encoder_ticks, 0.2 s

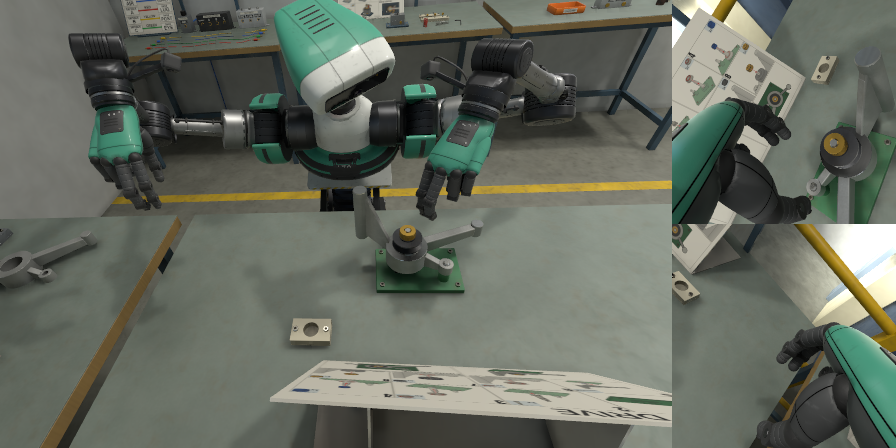R joints 146 63 -79 92 -82 96 -162, 538 -298 243, 0 0 -100, 97 26 0, 62, tips 15 8 124, 24 85 126, 6 86 125, -10 40 66, -21 39 59. L joints 149 60 -89 102 110 -82 10, 528 192 195, 1 1 -100, -80 60 0, 63, tips 15 -9 124, 24 -85 125, 6 -87 125, -10 -41 63, -21 -38 57. Torso joints 86. Base. Camera 980 77 573, -72 -11 -69, -6 99 -9
3712,2766,1153,3093,1112,3142,203,62,15,8,124,24,85,126,6,86,125,-10,40,66,-21,39,59,3739,2732,1037,3204,3299,1115,2164,63,15,-9,124,24,-85,125,6,-87,125,-10,-41,63,-21,-38,57,86,0,0,2048

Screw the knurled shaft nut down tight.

3712,2766,1153,3093,1112,3142,203,63,15,8,124,24,85,126,6,86,125,-10,40,66,-21,39,59,3756,2730,1059,3132,3316,1052,2109,89,15,6,124,24,-98,125,6,-101,125,-10,-41,64,-21,-38,58,86,0,0,2048
